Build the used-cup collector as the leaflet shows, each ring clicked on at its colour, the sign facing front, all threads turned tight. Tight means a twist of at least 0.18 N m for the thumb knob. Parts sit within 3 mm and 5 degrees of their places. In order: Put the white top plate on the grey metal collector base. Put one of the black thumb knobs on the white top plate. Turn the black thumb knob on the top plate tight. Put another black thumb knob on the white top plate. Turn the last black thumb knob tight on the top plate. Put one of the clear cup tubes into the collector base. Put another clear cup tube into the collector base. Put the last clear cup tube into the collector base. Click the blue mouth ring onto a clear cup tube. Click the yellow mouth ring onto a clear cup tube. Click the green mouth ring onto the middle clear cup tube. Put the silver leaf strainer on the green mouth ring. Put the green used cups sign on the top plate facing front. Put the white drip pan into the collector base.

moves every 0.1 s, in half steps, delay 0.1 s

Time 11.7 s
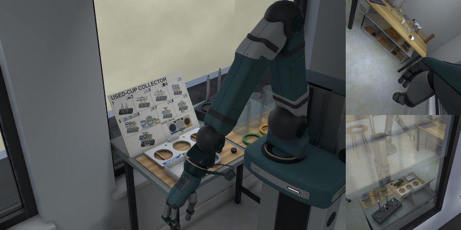C530 R496699453502600503417504444024t515527624i521566625m504566625e566579503

R461504613504530499500
R463506615504530499500
R463508615504530499500
R465508615504530499500
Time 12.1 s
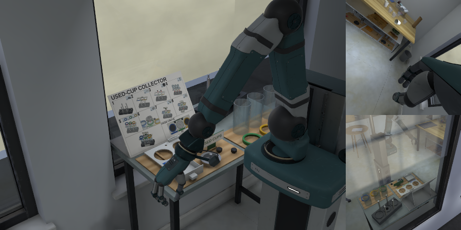C530 R490700473504600504408505462024t515527624i521566625m504566625e566579506

R469508616504530497500
R473510617504530497500
R474512619504530499500
R474512619504530499500
